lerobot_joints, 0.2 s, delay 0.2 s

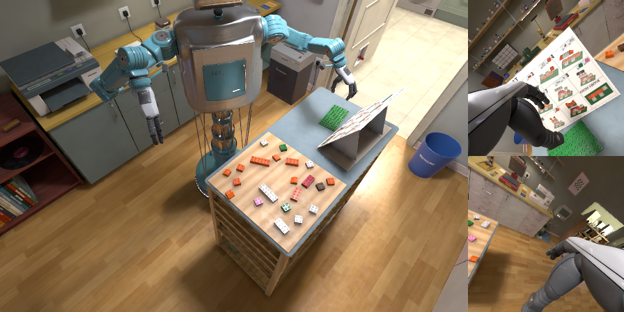R joints 78 55 -36 109 67 -105 38, 476 -318 442, 0 0 -100, 100 0 0, 96, tips 15 -12 123, 21 106 124, 4 106 125. L joints -37 44 57 132 46 -85 32, 270 539 224, 0 0 -100, -81 -58 0, 63, tips 15 -8 124, 24 -86 126, 6 -86 125. Torso joints 432. Base. Camera 1140 -232 1099, -59 15 -80, 26 96 -1
{"right_j1.pos": 78.4, "right_j2.pos": 55.1, "right_j3.pos": -36.4, "right_j4.pos": 109.0, "right_j5.pos": 66.8, "right_j6.pos": -105.1, "right_j7.pos": 37.7, "right_grip.pos": 100, "right_thumb_x.pos": 15.0, "right_thumb_y.pos": -11.9, "right_thumb_z.pos": 123.1, "right_index_x.pos": 21.2, "right_index_y.pos": 105.6, "right_index_z.pos": 124.3, "right_middle_x.pos": 4.0, "right_middle_y.pos": 106.2, "right_middle_z.pos": 125.3, "left_j1.pos": -37.1, "left_j2.pos": 43.7, "left_j3.pos": 56.6, "left_j4.pos": 131.6, "left_j5.pos": 46.0, "left_j6.pos": -84.9, "left_j7.pos": 32.2, "left_grip.pos": 65, "left_thumb_x.pos": 15.4, "left_thumb_y.pos": -8.5, "left_thumb_z.pos": 124.4, "left_index_x.pos": 23.8, "left_index_y.pos": -86.4, "left_index_z.pos": 125.6, "left_middle_x.pos": 5.9, "left_middle_y.pos": -85.7, "left_middle_z.pos": 125.3, "t1.pos": 432.4, "forward.pos": 0.0, "left.pos": 0.0, "turn_left.pos": 0.0}

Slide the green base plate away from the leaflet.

{"right_j1.pos": 78.5, "right_j2.pos": 55.1, "right_j3.pos": -36.5, "right_j4.pos": 109.0, "right_j5.pos": 66.8, "right_j6.pos": -105.2, "right_j7.pos": 37.7, "right_grip.pos": 100, "right_thumb_x.pos": 15.0, "right_thumb_y.pos": -11.9, "right_thumb_z.pos": 123.1, "right_index_x.pos": 21.2, "right_index_y.pos": 105.6, "right_index_z.pos": 124.3, "right_middle_x.pos": 4.0, "right_middle_y.pos": 106.1, "right_middle_z.pos": 125.3, "left_j1.pos": -40.3, "left_j2.pos": 33.6, "left_j3.pos": 50.6, "left_j4.pos": 121.1, "left_j5.pos": 40.4, "left_j6.pos": -67.3, "left_j7.pos": 21.0, "left_grip.pos": 55, "left_thumb_x.pos": 15.4, "left_thumb_y.pos": -16.8, "left_thumb_z.pos": 124.4, "left_index_x.pos": 23.8, "left_index_y.pos": -80.9, "left_index_z.pos": 125.6, "left_middle_x.pos": 5.9, "left_middle_y.pos": -81.2, "left_middle_z.pos": 125.3, "t1.pos": 432.1, "forward.pos": 0.0, "left.pos": -0.1, "turn_left.pos": 0.0}
